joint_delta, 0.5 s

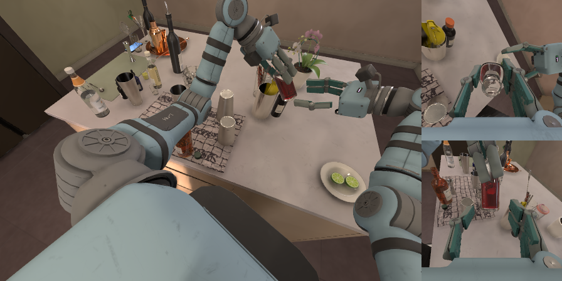R joints 65 -12 48 56 -90 105, 551 98 1234, 5 90 -43, 98 3 18, 67. L joints 57 20 92 57 -109 -158, 541 186 1264, 46 -57 -68, -22 -81 54, 40. Torso joints 487. Camera 73 48 1555, 41 38 -83, 68 -74 0

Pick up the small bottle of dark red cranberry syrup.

R511454413473574457500 L500499502500499502481
